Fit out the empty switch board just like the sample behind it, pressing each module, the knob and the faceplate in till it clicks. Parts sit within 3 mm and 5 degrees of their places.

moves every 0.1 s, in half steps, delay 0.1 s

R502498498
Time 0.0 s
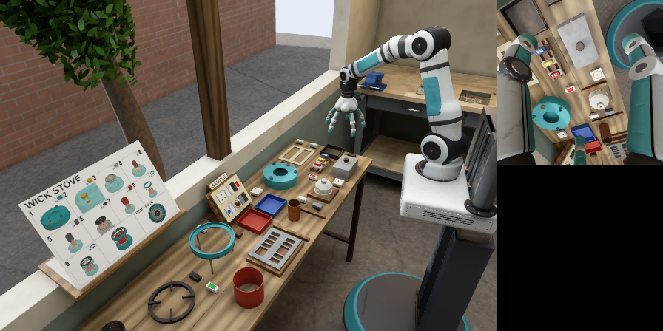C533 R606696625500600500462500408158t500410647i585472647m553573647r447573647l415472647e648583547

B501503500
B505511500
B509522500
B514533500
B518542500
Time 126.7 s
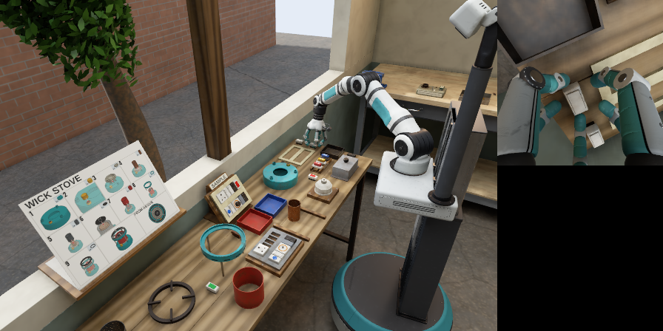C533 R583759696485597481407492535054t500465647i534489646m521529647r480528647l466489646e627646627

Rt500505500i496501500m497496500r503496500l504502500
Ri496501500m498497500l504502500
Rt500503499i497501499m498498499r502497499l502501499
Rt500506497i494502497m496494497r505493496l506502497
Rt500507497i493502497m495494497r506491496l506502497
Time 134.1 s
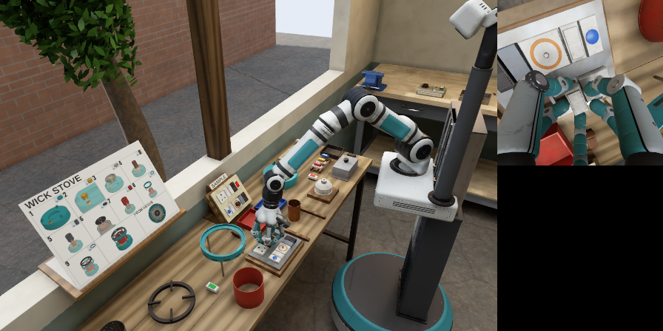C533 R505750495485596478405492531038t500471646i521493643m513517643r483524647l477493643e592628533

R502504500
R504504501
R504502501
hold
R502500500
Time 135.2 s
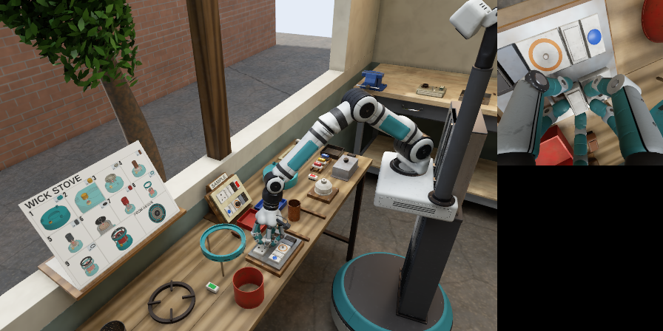C533 R505752495485596478405492531039t500470647i521493643m513517643r483525647l478493643e591629533

Rt500499499i502499500m501502500r499500499l498499500
Rt500499500i502499500m502502500r499501500l498499500
Rt500497500i503499500m502502500r498502500l498499500
hold
R502492502t500499500i504499501m502503501r499501500l498499501
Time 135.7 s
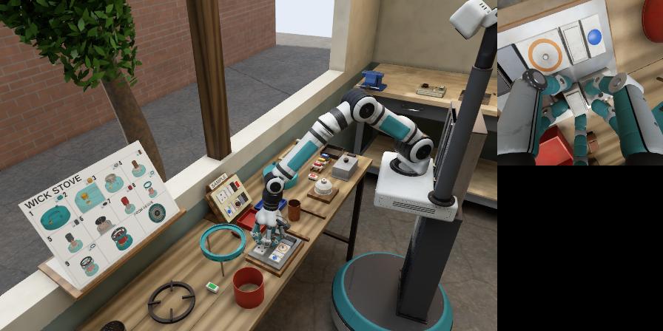C533 R505752495485596478405492531044t500467646i523492643m515520643r481527647l475492643e591629533

R502480502i505498502m503505502l496499502
R504474501503500496500t500503500i502499503m502503504r502496500l497499503
R504476501512500492500t500507500i498501502m499499503r504494500l502500502
R504484503518500489500t500509500i493502501m496494501r506491499l507502501
R504492503518500487500t500511500i490503500m494491500r507491499l510503500
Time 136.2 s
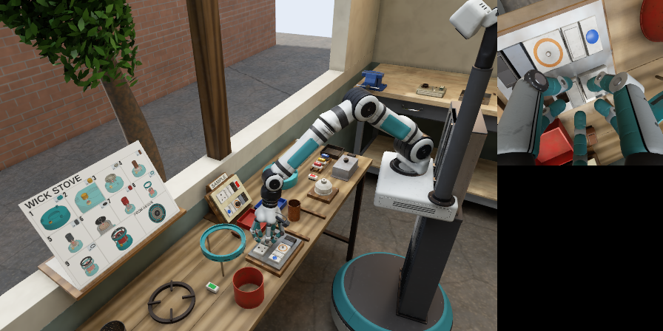C533 R505748495489598484405494530041t500471646i526492646m517523647r483524647l473491646e592628532

R504496503519500485500t500511500i489503500m493491500r507490500l511504500
R504496503519500485500t500502499i497501499m498498499r501498499l503501499
R504498503516500490500t500505497i493503496m495493496r505493496l508503496
Rt500502500i498501500m499498500r501498500l502501500
Rm499498501l502501501
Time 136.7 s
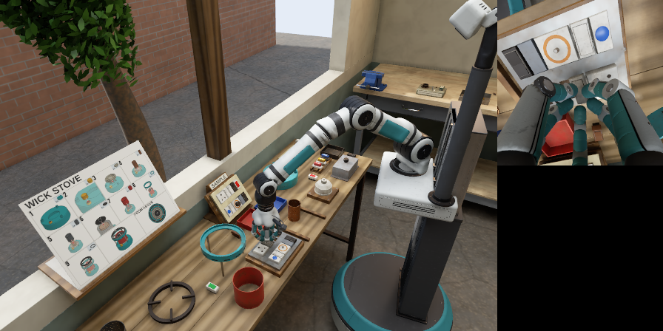C533 R506747496500600500405500530018t500482645i515495644m509513645r490514644l485495645e589634528

Rt500501502i500500502m500500502r500499502
Rt500501500i498500499m498498499r501498499l502500499
Rt500505497i493502496m495494496r505494496l507502496
R502502500t500501500i499500500m499499500r501500500l501500500
R504510501t500503499i497501499m498497499r502497499l503501499
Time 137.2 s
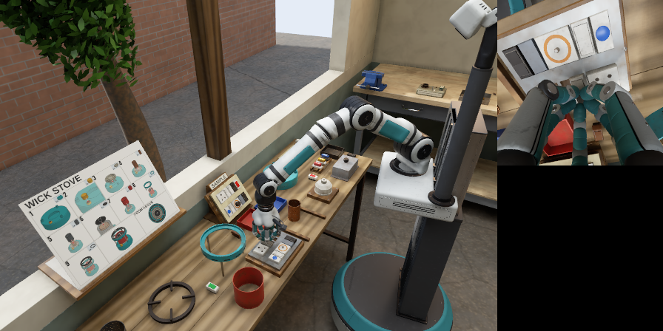C533 R506747496500600500405500530010t500486645i512496644m507510645r492510644l488496644e589634528

R504514501t500505498i494502497m496494497r504494497l506502497
R502512500t500507496i490503494m494492494r506492494l509503494
R504516503t500498501i503499502m503504502r498503502l497499502
R504522503t500497502
R504524501l496499503
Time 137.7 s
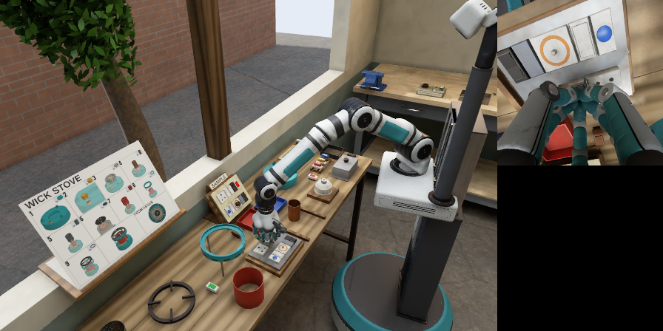C533 R505750496499600499405500530007t500488644i510496644m506509644r493509644l489496644e588635527

R504530501t500497503i504499503
R504528503t500496503r498503503
Rt500495503i505499503m503503503
Ri505498503m503503503r497504503
Rt500494503i506498503m503504503
Rt500494503
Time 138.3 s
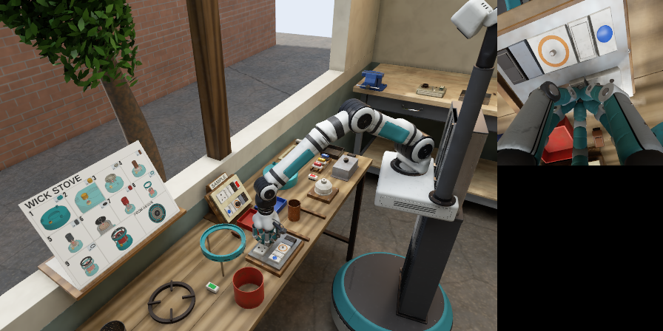C533 R505751496499600499405499530009t500488645i511496645m507510645r493510645l486495647e587637527

R504516503t500491504i509497503m505507503r495508504l498499500
R504492503500500500500t500490504i510497504r494508504
R505470509t500499502i500500502m500500502r500501502l504501500
R509454522500502502500t500506500i495502500m497496500r503496500
R516454547i492503498m495494499l505502500
R526466577500502502500t500505497i493502496m496495496r504494496l505502497
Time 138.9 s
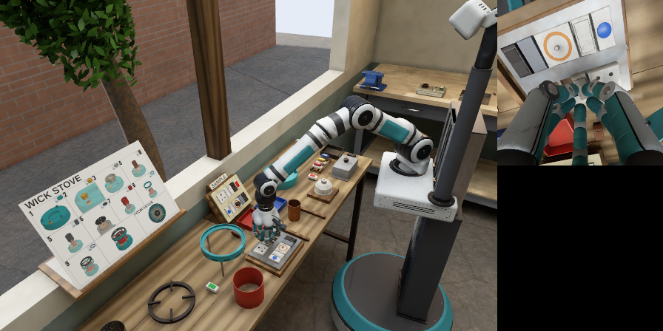C533 R505748497499600499405499530018t500483648i517494648m510514648r490514648l486495647e590633529

R530478598500504502500t500502499i497501499m498498499r502498499l502501499
R531488605m499499500l501500500
R531494605502504500500r501499500
R533498605502504500500
R533498605502504502500
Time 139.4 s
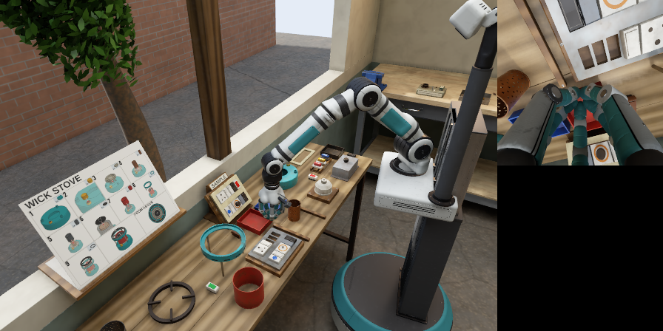C533 R513741524497600499406498533008t500488647i512496647m507510647r493510647l489496647e597621541

R533498607500504502500
R531498607500504502500
R531498605502504502500
R533498605502504500500
R533498605502506500500
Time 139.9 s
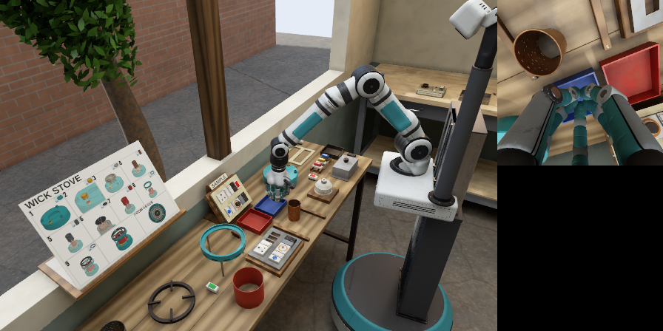C533 R521742553495600499407496537008t500488647i512496647m507510647r493510647l489496647e603615554

R531498607502506502500
R531498607502504502500
R533498605502504502500
R533498605502506502500
R531498605502506502500
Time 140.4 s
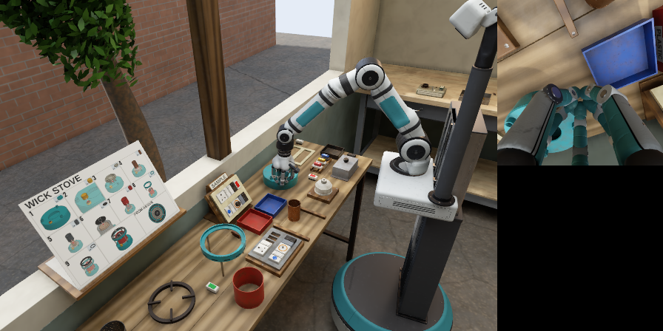C533 R529742582494600500409495541008t500488647i512496647m507510647r493510647l489496647e608612565

R531498605502506502500
R531498605
R533498605502504500500
R533498607502506502500
R533500605502506502500
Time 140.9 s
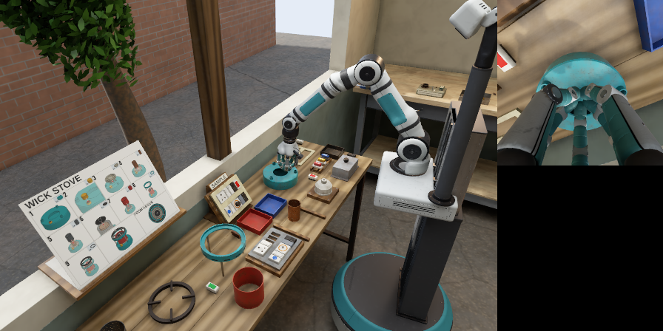C533 R536741611492600501411493545008t500488647i512496647m507510647r493510647l489496647e611613577

R531498605504506503500
R531498605504506503500
R531498605
R531500605502504502500
R531500605502506502500
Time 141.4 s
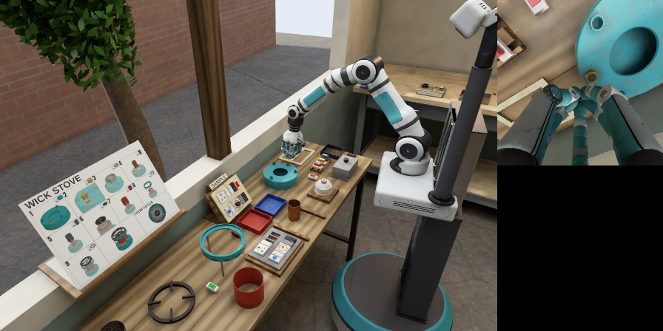C533 R544741641490599502413490549008t500488647i512496647m507510647r493510647l489496647e613616589

R531498605502506502500
R531498605502504500500
R533498603502504500500
R531498603502504502500
R531498605502504502500
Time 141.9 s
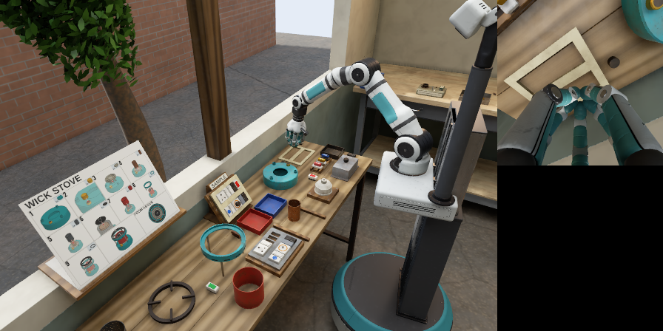C533 R552741667489599503416489553008t500488647i512496647m507510647r493510647l489496647e615624603

R531500605502504502500
R531502603502504502500
R530508600502504500500
R528518596502504500500
R524528575
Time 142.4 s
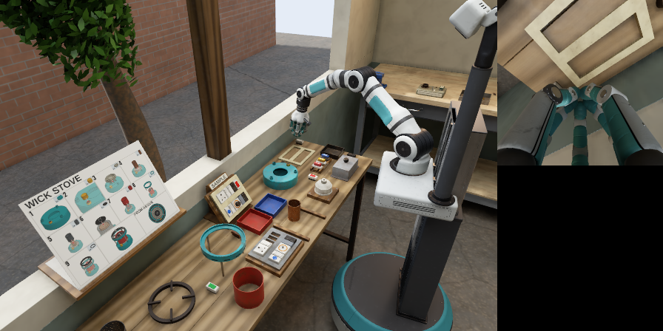C533 R560742696487599504418487556008t500488647i512496647m507510647r493510647l489496647e617638618

R515536545
R507530519504502501500
R503512507
hold
hold
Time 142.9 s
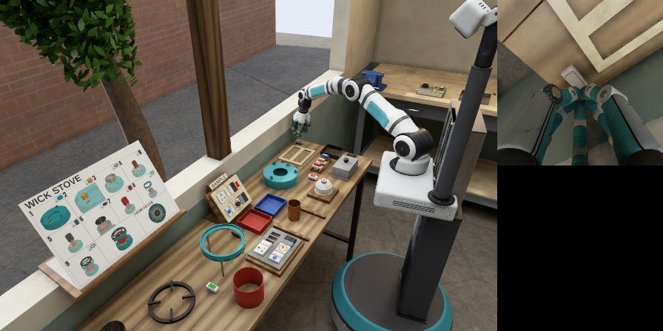C533 R564750711487599505419487557008t500488647i512496647m507510647r493510647l489496647e618650625

R501498496
R499508494
R499522492500498500500
R499532494
R501532496
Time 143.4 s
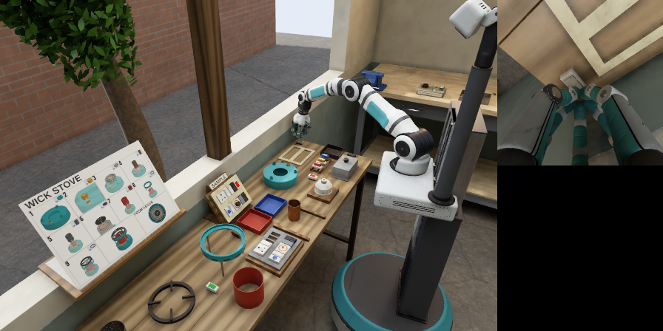C533 R563753711487599505419487557008t500488647i511496647m507510647r493510647l489496647e618651625

R507522493
R518508487
R528508478
R535508473
R535508471t500499501
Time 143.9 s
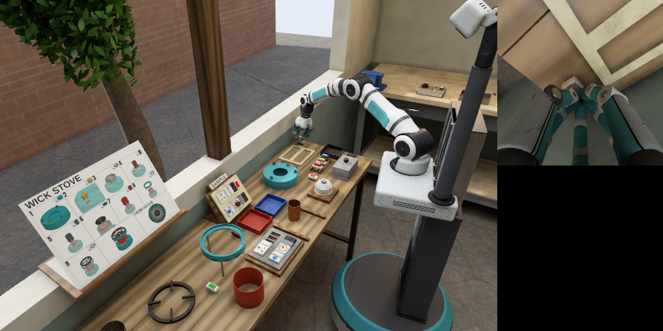C533 R567756708487599506419486557007t500490646i512497647m507510648r493511647l490498646e618649625

R533508473l501498500
R524502480l501497500
R514494490t500498501
R500484500t500498501l501498500
R488476508l501500500
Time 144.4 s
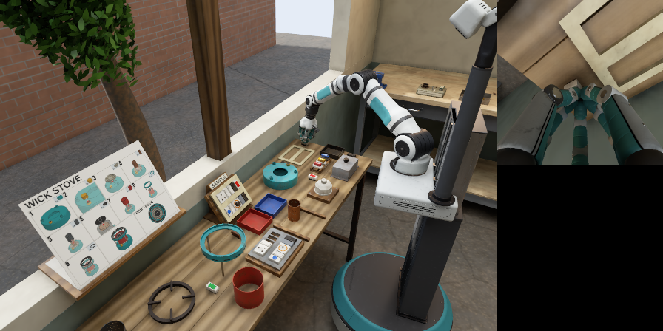C533 R573756704487599505419487557008t500488647i512497647m507510648r493510647l489496647e622642623

R487476508t500498499i502499499m501501499r499501499l498499499
R493484503t500494499i505498499m503504499r497504499l494498499
R500490498498498502500t500491499i508497499m505507499r495507499l491497499
R502492498498496502500t500489500i510497500m507509500r494509500l489497500
R502496498496492501500t500489500i511496500m507510500r493510500l489497500
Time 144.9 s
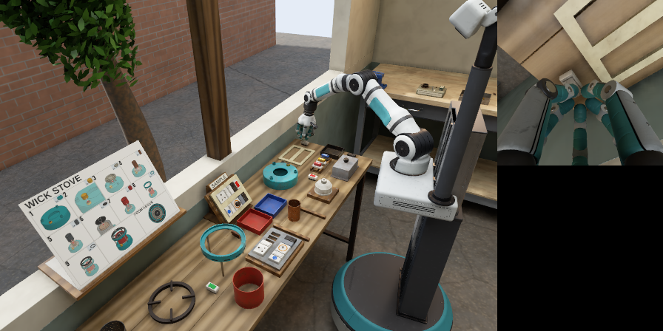C533 R571752705487599504418487556020t500481646i517494646m510514646r490514646l483494646e621643623

R503496496493490503500t500489501i512496501m507510501r493510501l489496501
R503496496493488503500t500489500i512496500m507510500r493510500l489496500
R503496496493488503500t500492500i509497500m506508500r494507500l491497500
R503498496492488501500l494498500
R503498496492488501500r498502500
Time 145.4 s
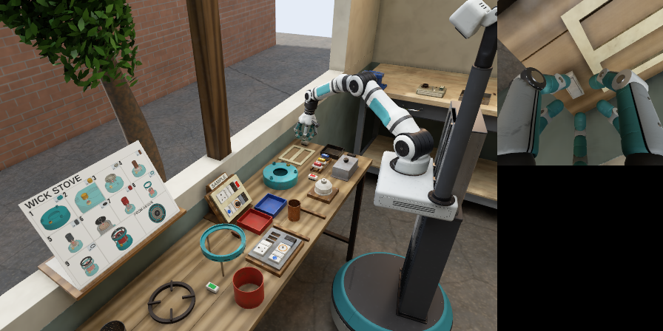C533 R571751705485599496413488548052t500465647i532489646m520528646r480527646l468489646e622645624

R503498496493490503500
R503498496493490503500
R503496496492488501500
R503496496492488501500
R503496496494488501500
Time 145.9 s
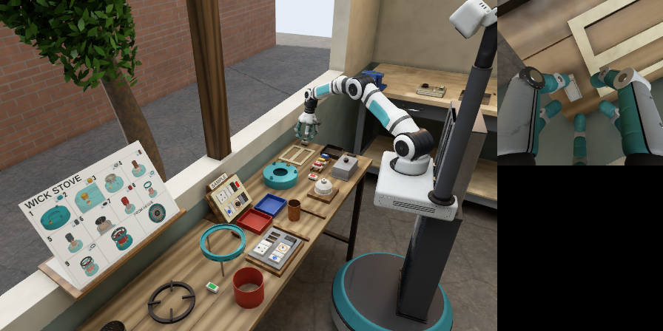C533 R571751704485598487408491539055t500464647i534489646m521529646r479529646l466489646e622650627

R503496496494490501500
R501498496494490501500
R501498496494492501500
R501500496496496499500
R502502498
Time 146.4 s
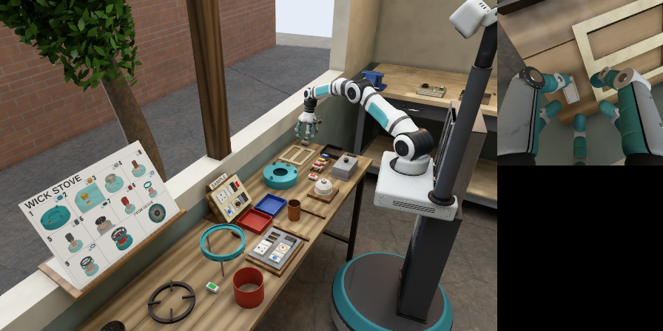C533 R572751704486597480405492532056t500464647i534489646m521529646r479529646l466489646e622655629

hold
hold
R500498498
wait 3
R501498496
R499498494
hold
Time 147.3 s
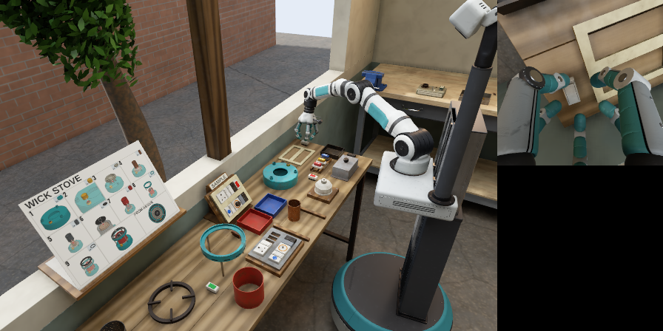C533 R572752704486597480405493531056t500464647i534489646m521529646r479529646l466489646e622656630

hold
hold
R504508503500508500500
R505520507502516500500
R505526505502512500500
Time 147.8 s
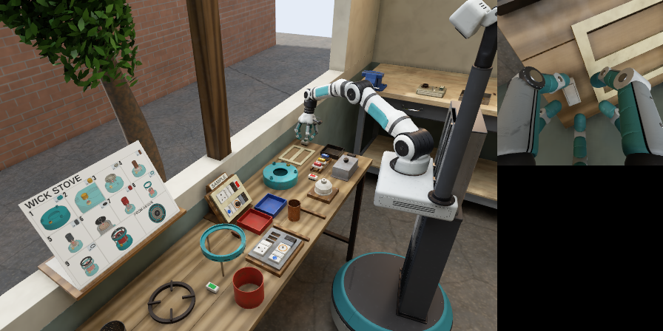C533 R572753704485597481407493535056t500464647i534489646m521529646r479529646l466489646e622656630

R502524500
R500520498500502500500
R500512498
R501504496
R501500496
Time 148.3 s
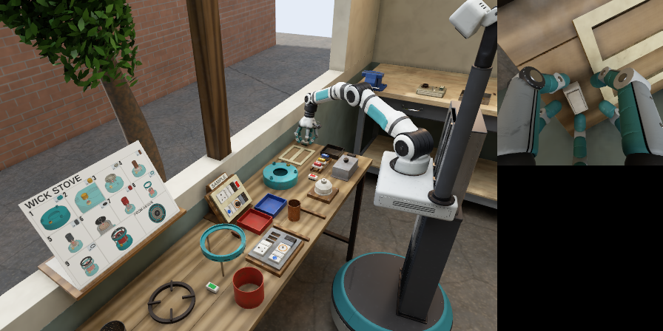C533 R572759705484597481408493539056t500464647i534489646m521529646r479529646l466489646e622659631

hold
Rt500502500i499500500m499499500r501499500l501500500
Rt500505500i496501500m497496500r503496500l504501500
hold
Rt500505500i496502500m497496500r503496500l504502500
Rt500501500i499501500m499499500r501499500l501501500
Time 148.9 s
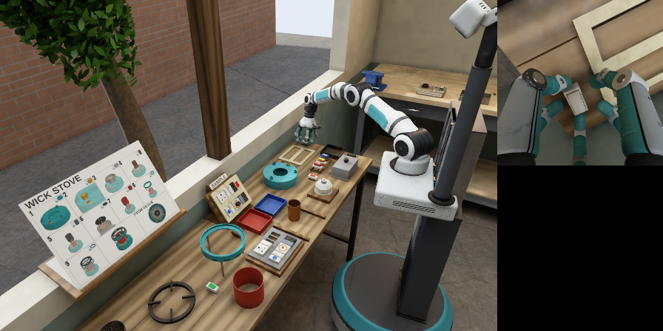C533 R572759705484597482408493539048t500468647i531489646m519527646r481526646l469489646e622659631

Rt500503499i496502499m498496499r503496499l504501499
Rt500506497i492503497m495493497r506492496l508502497
Rr505492496
R502496498t500507498i494502498m496495498r505492497l506502498
R502492498r503492497
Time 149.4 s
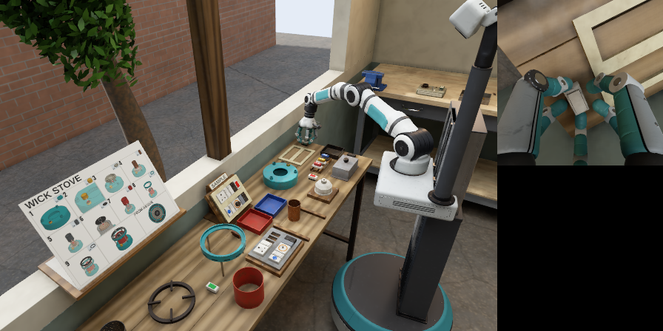C533 R572759705484597482408493539040t500470646i524493644m514520644r484525646l476492644e622659631

R500486498
R500480498r503491497
R500476498
Ri501499500m501501500r502492497l499500500
R501492496t500505498i502499501
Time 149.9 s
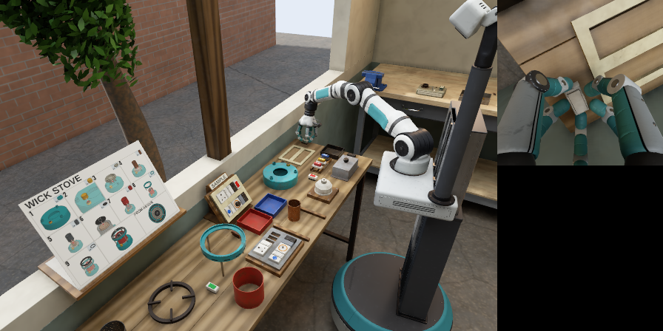C533 R572756705484597482408493539038t500471647i521493643m513517643r483525646l479493643e622658630

Rm501502501r501493498l498500501
Rm501501500r502492497l499500500
R500494498t500506498i499500500m499499500r504491497l501500500
R501472496t500506497i499501499
R498448488
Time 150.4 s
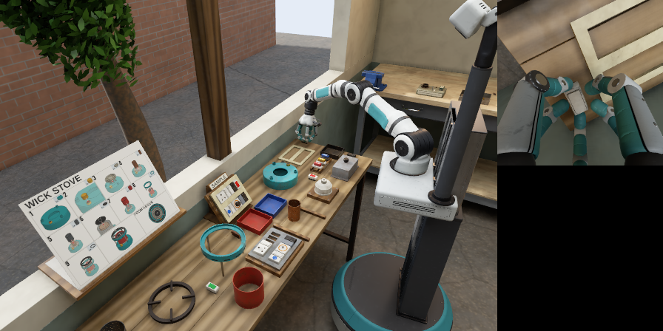C533 R572755704484597482408493539039t500471647i522493644m514519644r482524646l477493644e622657630

R489438458
R478444427500498500500
R471456406
R469472397
R467484395
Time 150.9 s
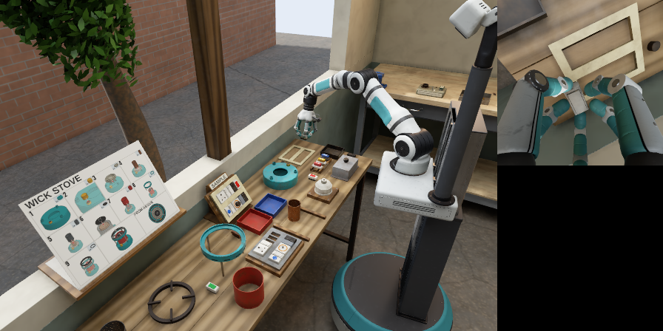C533 R568743694484597482408492538038t500471646i521494643m513518644r483524647l478493644e622639620

R467490393498498500500
R467492393
R467492393
R467492393
R467492393
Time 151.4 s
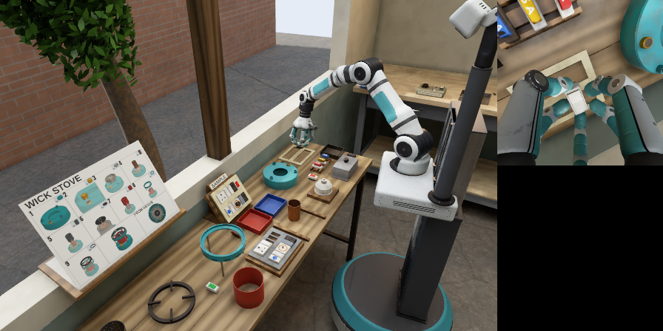C533 R558739661485597481408493538038t500471646i521494643m513517644r483524647l478493644e619623605

R469492395498498502500
R469492395
R467494395
R467494393500498500500
R469492395
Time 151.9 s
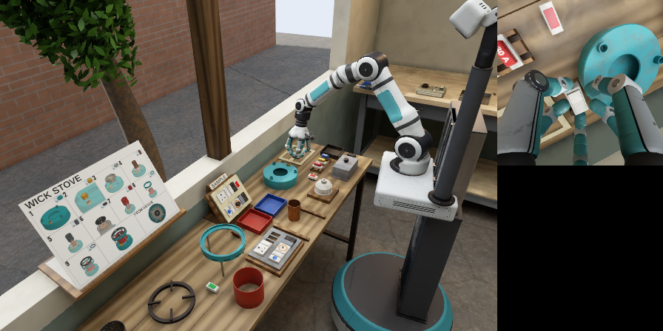C533 R549738632484597481407492537038t500471646i521494643m513517644r483524647l478493644e618614590

R469492395498498500500t500506498r503491496
R469492395
R467492395498498502500
R467492395
R469494395
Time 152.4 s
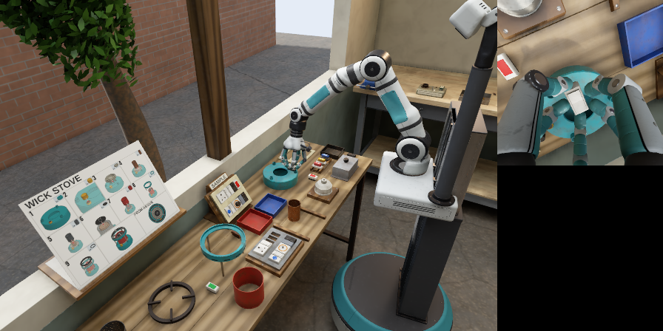C533 R540736603485597480407492535038t500470646i521494643m513517644r483524646l478493644e617609577

R469492395498498502500
R469492395
R469492397
R469494397500498500500
R469492397
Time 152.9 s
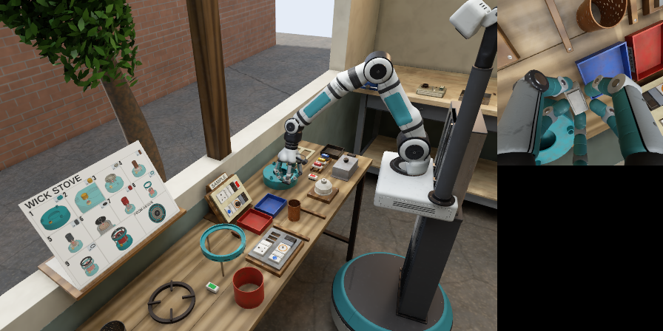C533 R531735573485597480406492534038t500470646i521494643m513517644r483524646l478493644e615607565

R469492395498498502500
R469492395
R469494397
R469494397498498500500
R469492397
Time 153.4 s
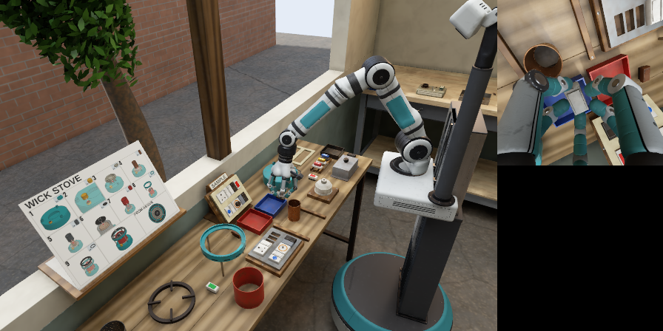C533 R522734544485597480406492533038t500470646i521494643m513517644r483524646l478493644e611609555

R469494397498498502500
R469496395
R471504396r502491497l501500499
R470516402
R474540416
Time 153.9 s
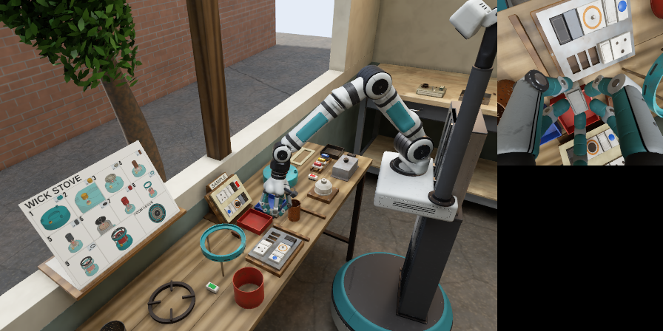C533 R513733515485597479406492532038t500470646i521494643m513517644r483524646l478492644e604614544

R481560434500498502500
R492562462
R500550488
R502526500
hold
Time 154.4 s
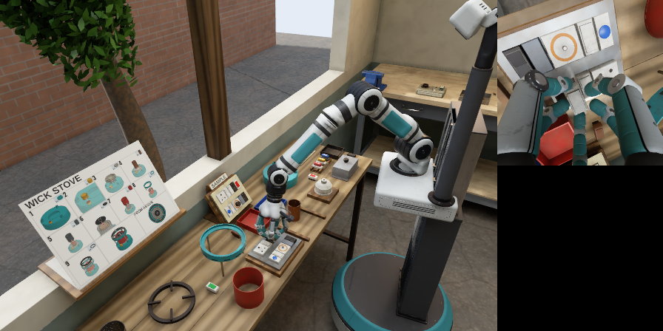C533 R508748499485597479405492531038t500470646i521494643m513517644r482524646l478492643e595624535

R502498502
hold
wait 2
R504496503
R503496505
hold
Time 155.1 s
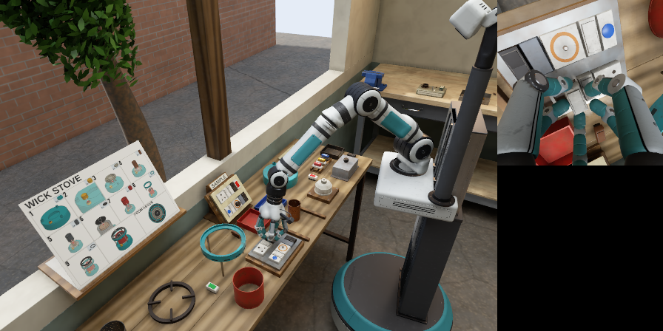C533 R508749500485596479405492531038t500470646i521494643m513517644r482524646l478492643e595624535

hold
hold
R502502498498500500500
R500506498496498497500
R500506498
R500504500
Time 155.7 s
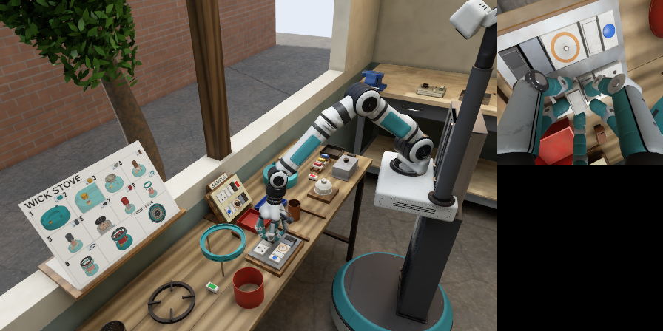C533 R508750500486596477405493530038t500470646i521494643m513517644r482524646l478492643e594625536

R504504501
R504506503
R502506502
R502504500
hold
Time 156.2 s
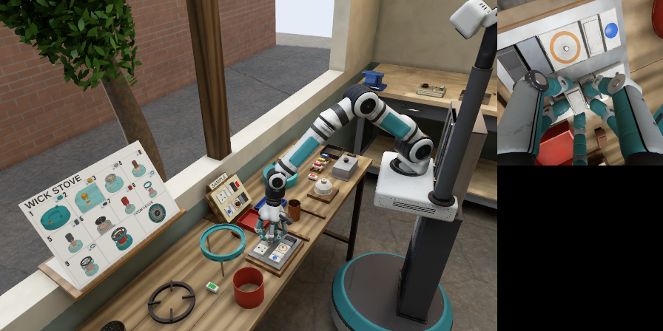C533 R508752500486596477405493530038t500470646i521494643m513517644r482524646l478492643e593626535

Rr504492497
hold
hold
Rt500503499r502496499
Rt500499500r500499500l500500501
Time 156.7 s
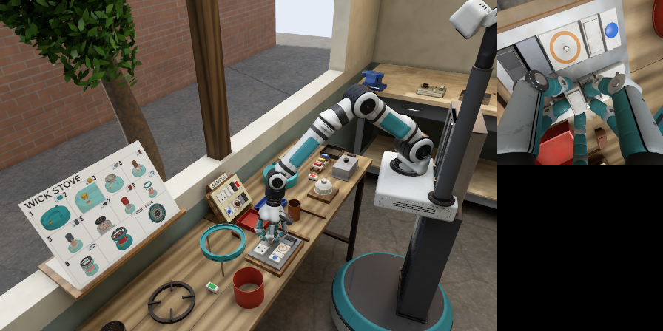C533 R508752500486596477405493530038t500470646i521494643m513517644r482524646l478492643e593626535

Ri501500500m500501500r499500500l499500500
Rt500499500m501501500r499500500
Rt500499500i502499500m501502500r499501500l498499500
Rt500499500i502499500m502502500r499501500
Rt500498500i502499500r498501500l498499500
Rt500499500
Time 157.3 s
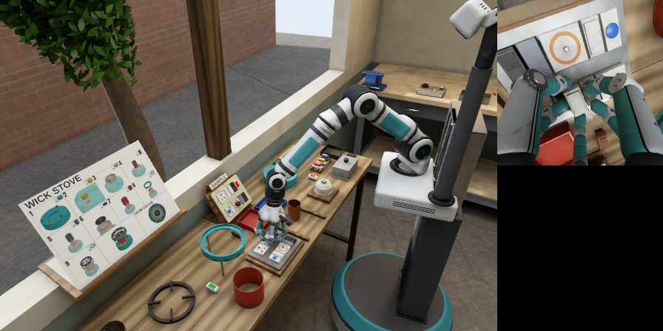C533 R508752499486596477405493530042t500468646i523493643m513519644r481526647l477492643e593627535

R502490502i502499501m501501501r499501500
R502480502i504498502m503505502l496499502
R504474501505500497500t500503500i503499503m502502503r503497500l497500503
R504476501513500492500t500507500i499500503m499498502r505494500l501501503
R504484501518500489500t500510500i494502502m496494501r507492500l506502502
